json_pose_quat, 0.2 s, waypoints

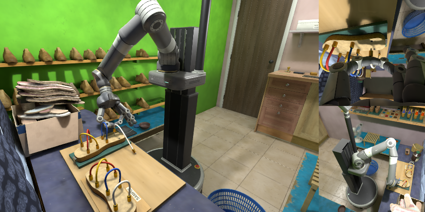R 502 62 108, 13 58 -80, -97 23 1, 0, tips 0 -13 160, 30 94 177, 0 6 162, -30 95 176. Base. Camera 861 732 498, -66 -66 -36, -71 70 3
{"arm": {"position": [0.502, 0.062, 0.108], "rotation": [0.243, -0.588, 0.746, 0.196], "gripper": 0.000, "thumb": [0.000, -0.013, 0.160], "index": [0.030, 0.094, 0.177], "middle": [0.000, 0.006, 0.162], "ring": [-0.030, 0.095, 0.176]}, "base": [0.000, 0.000, 0.000]}

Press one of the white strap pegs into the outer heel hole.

{"arm": {"position": [0.504, 0.053, 0.103], "rotation": [0.243, -0.588, 0.747, 0.194], "thumb": [0.000, 0.003, 0.148], "middle": [0.000, -0.018, 0.145], "ring": [-0.030, 0.095, 0.177]}}
